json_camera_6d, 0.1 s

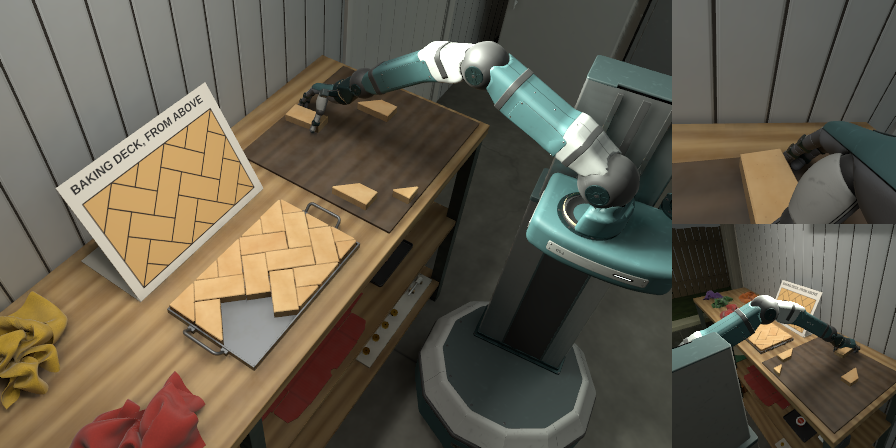R -78 -303 1690, -49 66 57, -32 -74 59, 92, tips 18 -7 124, 21 100 125, 4 99 125. Base. Camera 1114, 3 -65 -76
{"arm": {"position": [-0.078, -0.303, 1.690], "rotation": [-0.811, -0.108, -0.575, -0.317, -0.744, 0.588], "gripper": 0.092, "thumb": [0.018, -0.007, 0.124], "index": [0.021, 0.100, 0.125], "middle": [0.004, 0.099, 0.125]}, "base": [0.000, 0.000, 0.000]}

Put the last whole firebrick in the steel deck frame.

{"arm": {"position": [-0.080, -0.302, 1.691], "rotation": [-0.817, 0.131, -0.562, -0.482, -0.689, 0.541], "gripper": 0.089, "thumb": [0.013, -0.004, 0.124], "index": [0.021, 0.099, 0.126], "middle": [0.004, 0.100, 0.125]}, "base": [0.000, 0.000, 0.000]}
